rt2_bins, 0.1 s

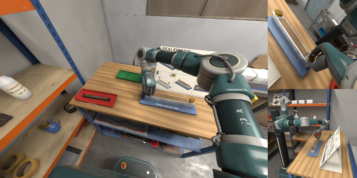R 509 -1 86, 0 0 -100, -92 -40 0, 21, tips 14 30 124, 21 67 125, 4 66 125, -13 61 122, -27 63 109. Base. Camera 131 16 520, 65 14 -75, 21 -98 0

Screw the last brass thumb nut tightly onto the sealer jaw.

0 128 128 128 128 129 88 237 128 128 128 128 128 128 128 128 128 128 128 128 128 128 128 128 128 128
